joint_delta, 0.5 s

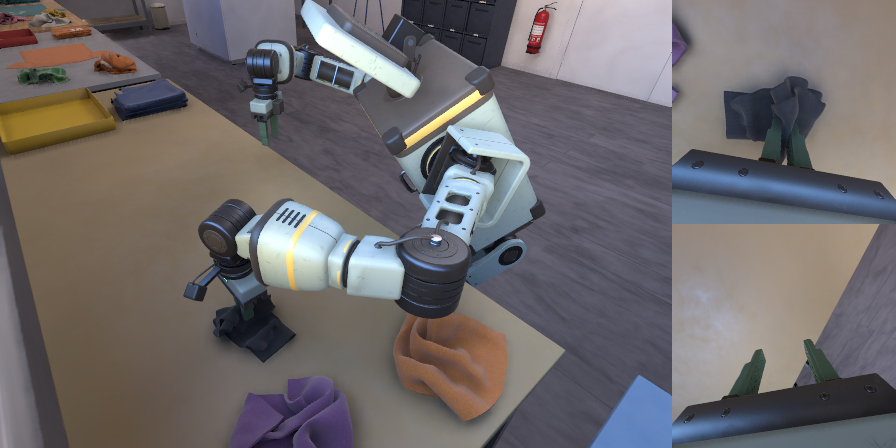R joints 134 45 -79 113 102 -103 -84, 469 -200 134, 1 0 -100, -45 -89 -1, 54. L joints 138 60 -102 95 -82 87 64, 548 372 46, 3 -5 -100, 50 -86 5, 9. Torso joints 282. Base. Camera 461 872 626, -14 -78 -61, -98 17 0

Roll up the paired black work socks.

L506507515500516499491495 B500500500
